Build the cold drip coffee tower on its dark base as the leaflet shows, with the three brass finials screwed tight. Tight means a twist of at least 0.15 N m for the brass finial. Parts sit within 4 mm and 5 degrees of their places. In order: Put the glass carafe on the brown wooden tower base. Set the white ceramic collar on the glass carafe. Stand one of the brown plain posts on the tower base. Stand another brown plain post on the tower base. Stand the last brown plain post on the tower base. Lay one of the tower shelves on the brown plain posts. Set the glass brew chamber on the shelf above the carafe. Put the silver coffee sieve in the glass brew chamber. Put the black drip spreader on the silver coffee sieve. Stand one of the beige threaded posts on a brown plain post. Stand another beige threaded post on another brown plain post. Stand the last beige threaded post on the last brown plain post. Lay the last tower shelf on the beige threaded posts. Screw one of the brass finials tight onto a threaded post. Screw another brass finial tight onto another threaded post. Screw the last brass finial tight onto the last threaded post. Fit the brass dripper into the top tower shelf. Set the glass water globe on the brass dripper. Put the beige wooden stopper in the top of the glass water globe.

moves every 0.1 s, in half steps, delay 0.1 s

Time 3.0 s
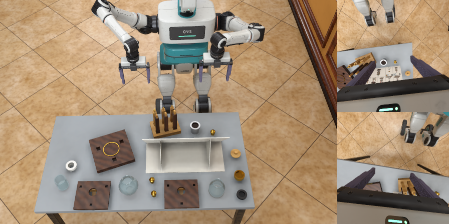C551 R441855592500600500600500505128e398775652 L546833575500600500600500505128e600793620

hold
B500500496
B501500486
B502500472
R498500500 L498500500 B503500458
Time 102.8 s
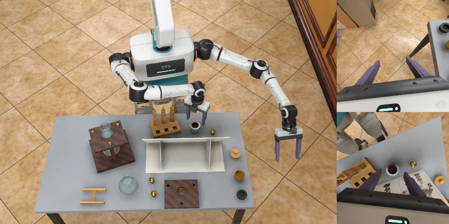C551 R524888548500600500588500453080e453806530 L641897492507586450401500485096e609834595

hold
R500512500502500500500
R500524500
R498536502
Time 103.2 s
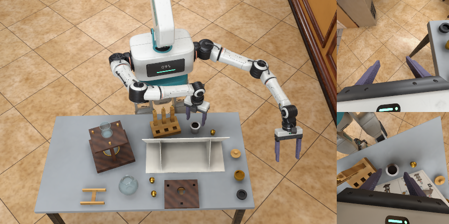C551 R524890548500600500588500453080e453808530 L641897492507586450401500485096e609834595

R498542502
R500536500500498498500
R500524498
R500512500500500500500
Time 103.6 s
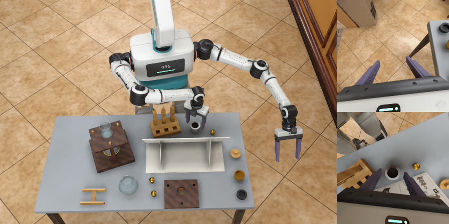C551 R524897548500600501588500453080e453811529 L641897492507586450401500485096e609834595

R500504500
hold
R500500500500500500460
R500500500500500500460
R500500500500500500460
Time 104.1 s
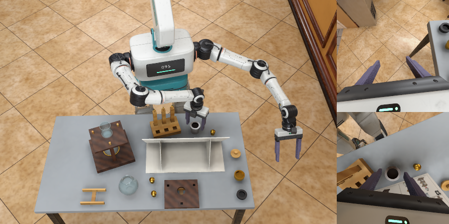C551 R524899548500600501588500453080e453812529 L641897492507586450401500485096e609834595

hold
R500500500500500500460
R500500500500500500490
R500500500500500500490
R500500500500500500490
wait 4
R496480498
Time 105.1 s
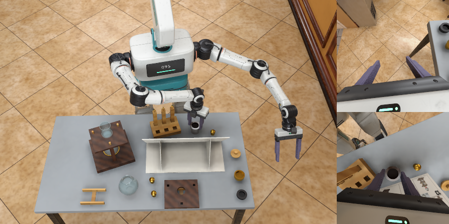C551 R524899548500600501588500453057e453812529 L641897492507586450401500485096e609834595

R488460497
R469444491e464460493
R447434485
R433428480
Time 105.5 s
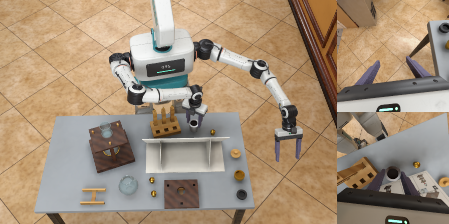C551 R520891547500600500588500453057e449807528 L641897492507586450401500485096e609834595

R424430477
R420432475
R418434475
R416434475
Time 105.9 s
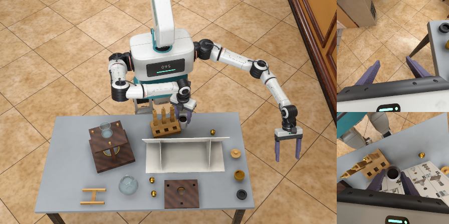C551 R502874541501600500588499453057e425797526 L641897492507586450401500485096e608834595

R416436475
R416438475e412478516
R414438474e412480522
R414438474e416486525
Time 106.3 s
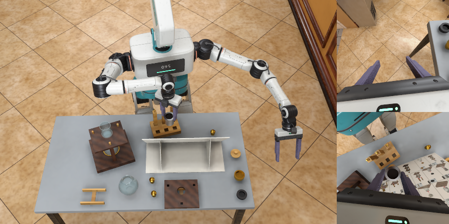C551 R485861536501600500588499453057e410793528 L641897492507586450401500485096e609834595

R414440474
R412442474
R412440472
R412440472
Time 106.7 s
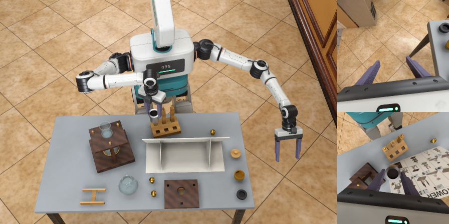C551 R466848530501600500588499453057e391792533 L641897492507586450401500485096e609834595

R410442472e439500537
R410446472e442492543
R408448472e445482551
R406450472e451478558
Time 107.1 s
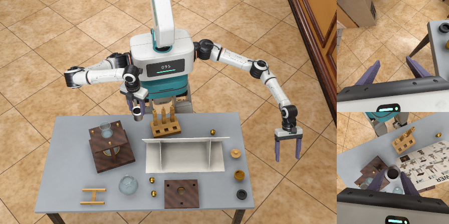C551 R444834523501600501589499454057e374790545 L641897492507586450401500485096e609834595

R406454472e457480556
R410464472e463484553
R412474472e468494541
R420488473e471512528
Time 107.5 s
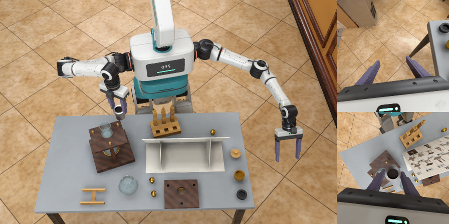C551 R426825518501600501589499454057e367788554 L641897492507586450401500485096e609834595

R432504478e475522516
R449522483e477526512
R465536489
R481538492
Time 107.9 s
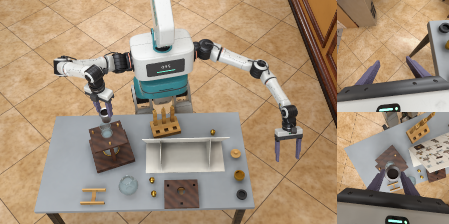C551 R410827513501600501589500453057e360793559 L641897492507586450401500485096e609834595

R492532495
R498518500
hold
R500500500
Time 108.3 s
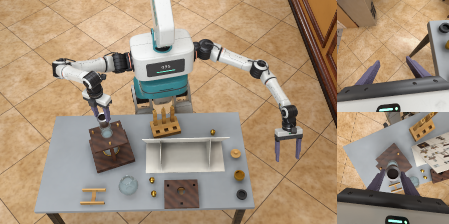C551 R408833512500600501589500453057e358796559 L641897492507586450401500485096e609834595

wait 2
R500504500500500498500
R500508502
R500510502
R500510500
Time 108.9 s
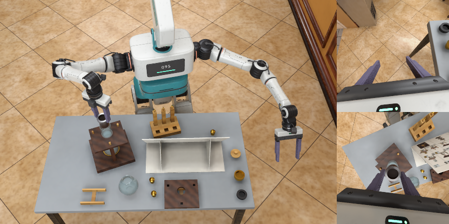C551 R408834513501600501589499453057e358797560 L641897492507586450401500485096e609834595

R500510500
R500510500
R498510500
R500510500
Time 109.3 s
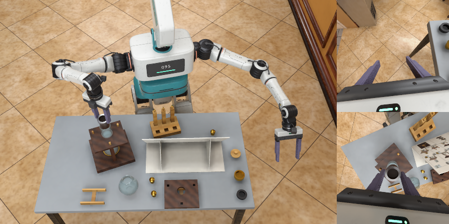C551 R408836513501600501588499453057e357798560 L641897492507586450401500485096e609834595

R500510500
R500510500
R500510500
R500508500
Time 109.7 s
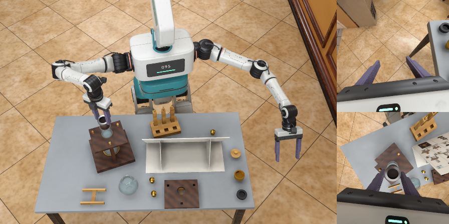C551 R408838513501600501589499453057e357799560 L641897492507586450401500485096e609834595

R500508500
R500510500
R500512500
R500510500
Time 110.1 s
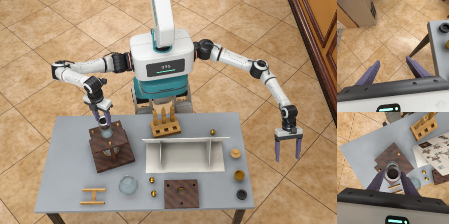C551 R408841512501600501588499453057e356800560 L641897492507586450401500485096e609834595

R500510500
R500510500
R500510500
R502510500
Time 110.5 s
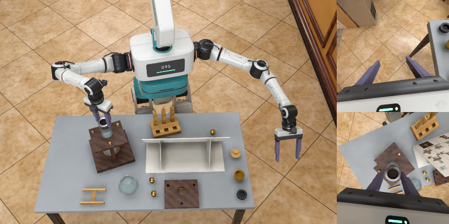C551 R408843513501600501588499453057e355802560 L641897492507586450401500485096e609834595

R502510500
R500508500
R500508500
R500510500
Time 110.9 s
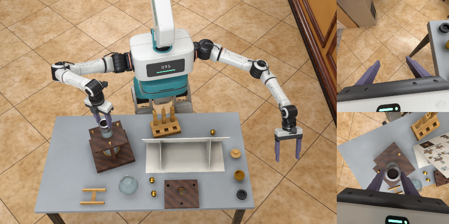C551 R408846513501600501588499453057e355802560 L641897492507586450401500485096e609834595

R500512500
R500510500
R500510500
R500508500
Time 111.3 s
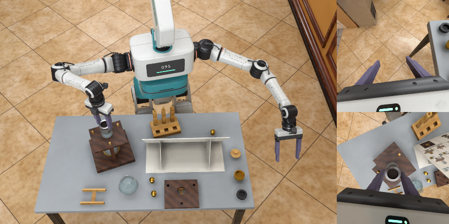C551 R408848513501600501588499453057e355804561 L641897492507586450401500485096e609834595

R500504500
R500504500
hold
hold
R500500500
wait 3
R500500500500500500517
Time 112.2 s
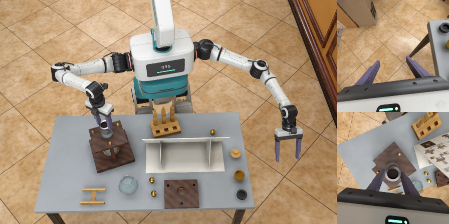C551 R408848513501600501588499453057e355804560 L641897492507586450401500485096e609834595

hold
hold
hold
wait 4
R500484500
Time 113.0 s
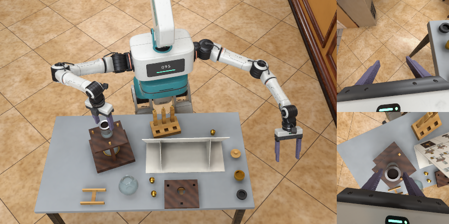C551 R408848513501600501588499453074e355804560 L641897492507586450401500485096e609834595

R502466502
R507448507498506500500
R513440513500512500500
R526452522500514500500
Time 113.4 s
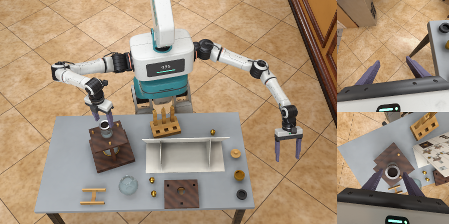C551 R409840514501600500587499451074e357800560 L641897492507586450401500485096e609834595

R539474532500514500500
R550500545500516500500e510480499
R560524553500518500500e508482501
R563542558502520500500
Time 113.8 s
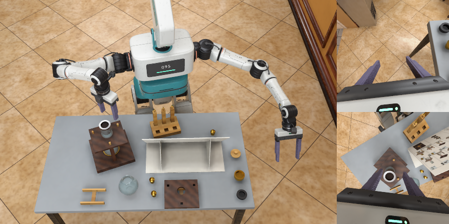C551 R419836522501600499580499440074e359795559 L641897492507586450401500485096e609834595

R563552556502522500500
R564560554500522500500
R560564553500522498500
R550564545502520498500e520488484
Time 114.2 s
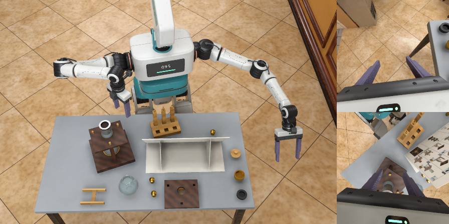C551 R431846533499600499571500429074e362793557 L641897492507586450401500485096e609834595

R539560534502516498500e520488484
R526548522500510498500
R513534511
R504518502
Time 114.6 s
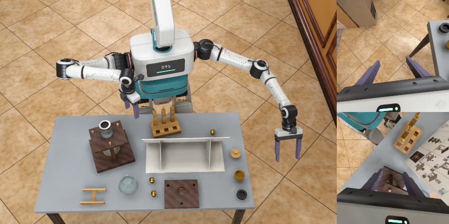C551 R440859541499600499562500421074e366790553 L641897492507586450401500485096e609834595

hold
hold
hold
B500500496
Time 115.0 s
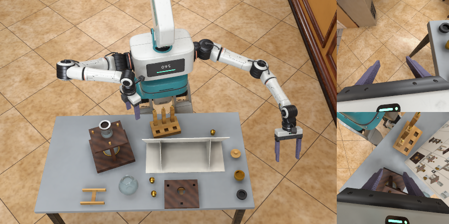C551 R440861541500600500561500421074e366791552 L641897492507586450401500485096e609834595

B498500485
B496500469
R498500502 L496498498 B494500455
R498500502 B493500443
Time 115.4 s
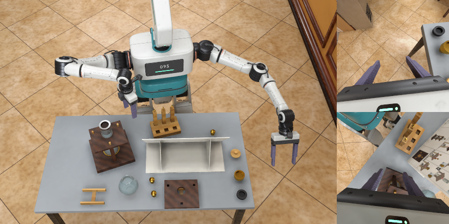C551 R435861545500600500556500417074e362791558 L632897482504586450400500492096e607834590

L498500498 B492501436
B492501433
R500500500500502500500 B492501434
B493500439
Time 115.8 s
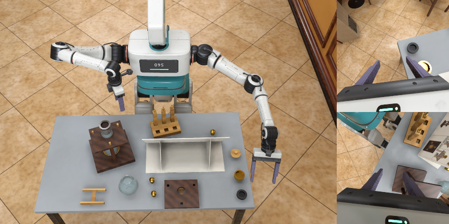C551 R419861558500600500538500408074e352792585 L600897457494587450401500512096e597834568

B494500448
B496500461
L502500500 B497500476
hold
